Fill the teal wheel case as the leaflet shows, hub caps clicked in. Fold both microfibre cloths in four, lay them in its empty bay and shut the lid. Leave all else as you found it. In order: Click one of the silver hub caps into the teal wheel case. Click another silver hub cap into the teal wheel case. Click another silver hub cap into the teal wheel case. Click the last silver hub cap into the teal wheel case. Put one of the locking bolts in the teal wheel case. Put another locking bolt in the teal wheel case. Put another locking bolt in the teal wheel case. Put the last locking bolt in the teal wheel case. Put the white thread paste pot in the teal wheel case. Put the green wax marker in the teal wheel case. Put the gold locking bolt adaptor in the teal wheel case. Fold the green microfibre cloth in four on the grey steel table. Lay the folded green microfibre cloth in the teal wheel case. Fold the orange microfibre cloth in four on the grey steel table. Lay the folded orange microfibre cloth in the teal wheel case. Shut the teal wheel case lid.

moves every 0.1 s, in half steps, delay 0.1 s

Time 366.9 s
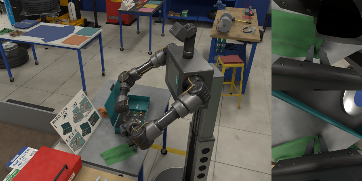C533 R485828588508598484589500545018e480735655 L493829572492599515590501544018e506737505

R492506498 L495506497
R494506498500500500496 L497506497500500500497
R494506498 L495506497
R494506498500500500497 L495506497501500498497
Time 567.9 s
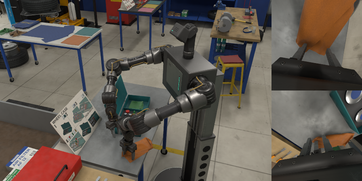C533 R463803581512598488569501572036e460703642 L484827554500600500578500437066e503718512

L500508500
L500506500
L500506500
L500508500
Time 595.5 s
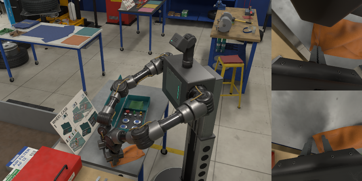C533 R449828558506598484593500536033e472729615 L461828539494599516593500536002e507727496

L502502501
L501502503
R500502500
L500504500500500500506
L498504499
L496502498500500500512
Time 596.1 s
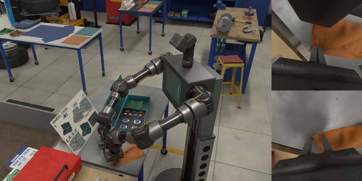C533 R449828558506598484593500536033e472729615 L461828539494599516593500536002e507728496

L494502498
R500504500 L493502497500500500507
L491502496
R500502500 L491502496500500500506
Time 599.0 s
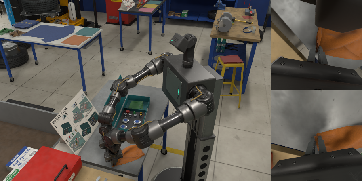C533 R451828558506599484593500536011e471729617 L459829539494599516593500536006e506728498

R506506502500500500496 L504508500500500500497
L506508500
R504506502500500500495
R504506502 L506508500
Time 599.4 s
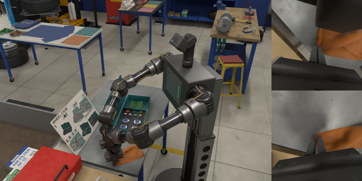C533 R452828559506598484593500536009e471729618 L460828540493599516593500536003e506728497

R504506502
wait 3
R502508501
hold
hold
R499506502 L503506499
hold
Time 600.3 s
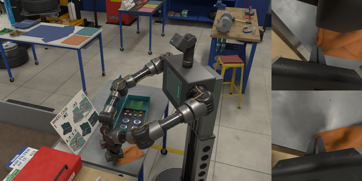C533 R453828559506598484593501536009e470729619 L460828540493599516593501536003e507728497

L501504498
R500504500
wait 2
R500502500 L500502500
hold
L500500500
R500498500 L501498498
R502492501 L500492500
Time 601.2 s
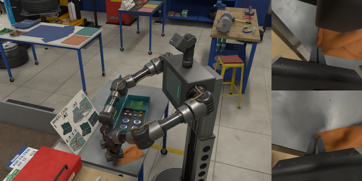C533 R453828559506599484593500536009e470729619 L461828540494599516593500536003e507728497

R502484501 L502484501
R504476502 L506476502
R506468502 L507468503
R509464504 L509464504
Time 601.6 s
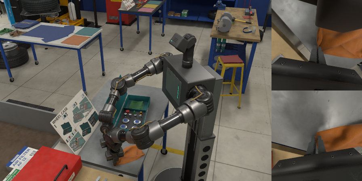C533 R453826559506599484593500536009e469727620 L461826540494599516593500536003e507726495

R514462504 L511462505
R513466505 L513466505
R511468505 L510470507
R507480503 L509482504
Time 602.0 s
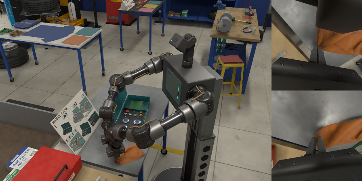C533 R455818560506599484593501536009e466723624 L463818541493599516593500536003e507722492

L504492502
hold
hold
hold
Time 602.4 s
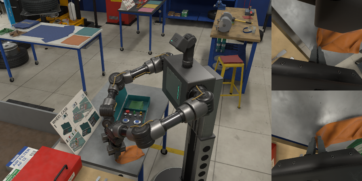C533 R456815560506598484593500536009e465721625 L464816541494599516593500536003e507720491

R507488503 L506486502
R513472505 L511470505
R517454507 L515454506
R523444507 L520446509
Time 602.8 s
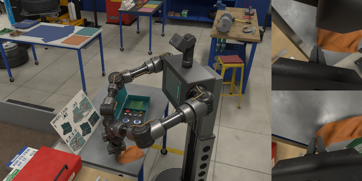C533 R457813561506599484593501536009e464720627 L465813542494599516593500536003e507719490

R525438508 L521440507e499460487
R522438509501500498500 L521438507501500498500e503456484
R520438509e489456515 L519438506e504458486
R518438508 L517438507e503460488
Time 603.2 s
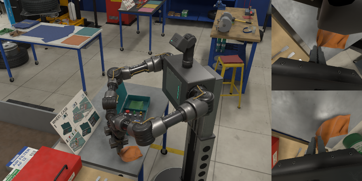C533 R461802562505598484593501536009e462713631 L469802543493599516593501536003e508711486

R517436505 L515436506e501460492
R513436505 L513436505e503456493
R511436505e498440506 L511436505
R507436503e498436506 L509436504e502446494
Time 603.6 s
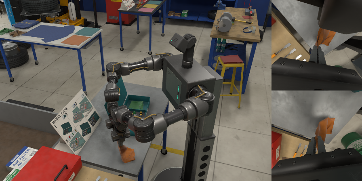C533 R465788564506598484593500536009e460704633 L472787544494598516593500536003e508702484

R507438503e500446506 L506438502e503438499
R507444503e501460507 L506444502e503444497
R506456502e503462503 L506456502
R502470501e502468505 L504470502
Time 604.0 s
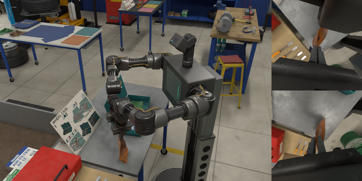C533 R467775564506598484593500536009e460693634 L474775545494598516593500536003e509691484

R502484501 L500484500
hold
L500500500
hold
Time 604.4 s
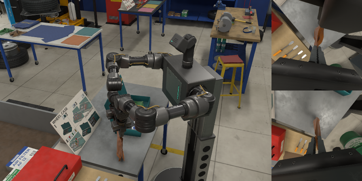C533 R467771564506599484593500536009e460688635 L474771545494599516593500536003e509688484

hold
hold
R501492498e499492502 L500492500e500488500
R500476500e499476502 L500476500e500474500
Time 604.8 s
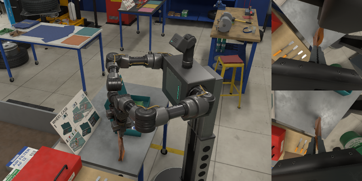C533 R467771564506598484593500536009e460688635 L474771545494599516593500536003e509688484

R500458500e499460502 L502458501e500460500
R502448501e499452502 L502448501e501452498
R502446501e499450502 L502446501e500450500
R500452500e499454502 L500452500e500454500
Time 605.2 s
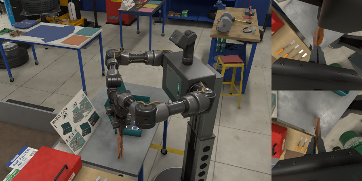C533 R467763564506598484593500536009e460681635 L474763545494598516593500536003e510681484

R500466500e500462500 L500466500e498462499
R500484500e500478500 L500484500e498478499
hold
hold
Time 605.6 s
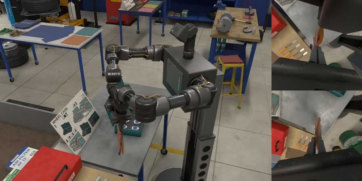C533 R467756564506598484593500536009e460673635 L474756545494599516593500536003e509673484

hold
R500498500
hold
hold
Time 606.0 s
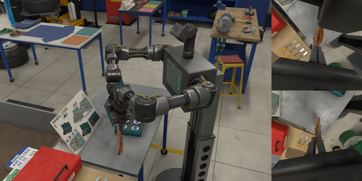C533 R467756564506598484593500536009e460673635 L474756545494598516593500536003e509673484

hold
hold
hold
hold
